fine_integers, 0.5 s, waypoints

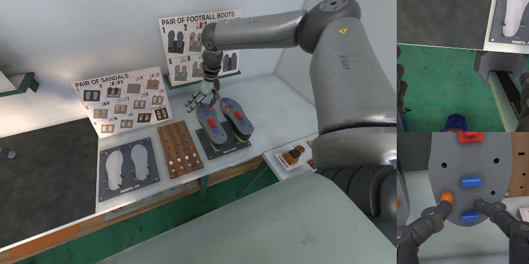R 611 -261 164, 1 4 -100, 0 100 4, 23, tips 0 -21 145, 23 102 130, 0 20 147, -23 99 132. L 453 425 332, 0 0 -100, 0 -100 0, 126, tips 0 76 145, 23 -74 147, 0 -74 147, -23 -74 147. Base. Head -21 53. Camera 124 -25 660, 56 -22 -80, -36 -93 0
61130,-26108,16374,57,31352,574,2339,0,-2120,14502,2303,10179,12973,0,1988,14710,-2303,9909,13229,45320,42491,33243,31402,-14,-33,12610,0,7574,14486,2303,-7410,14652,0,-7410,14652,-2303,-7410,14652,0,0,0,-3672,9258

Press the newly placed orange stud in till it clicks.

61036,-25875,14466,57,31353,580,2390,0,-2122,14504,2303,10257,12893,0,2075,14708,-2303,10290,12862,45236,42467,33293,31416,-13,-47,12610,0,7574,14486,2303,-7410,14652,0,-7410,14652,-2303,-7410,14652,-7,8,2,-3669,9257
